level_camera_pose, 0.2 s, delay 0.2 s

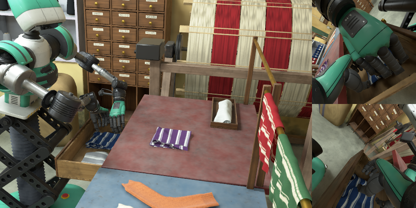R -263 780 1537, 14 99 -2, 15 0 99, 39, tips 15 20 124, 21 74 125, 4 74 125, -13 75 121, -28 76 109. L -166 777 1518, 20 98 -4, 22 0 98, 40, tips 15 -20 124, 21 -75 125, 4 -75 125, -13 -75 122, -28 -76 109. Base. Camera 1513, 1 39 92, 100 -3 0
R434695634514599498515500599039t500500500i500500500m500500500r500500500l500500500 L458694629520598496522500598040t500500500i500500500m500500500r500500500l500500500 B500500500

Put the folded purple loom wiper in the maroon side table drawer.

R434693634514599498515500599039 L458692629520598496522500598041
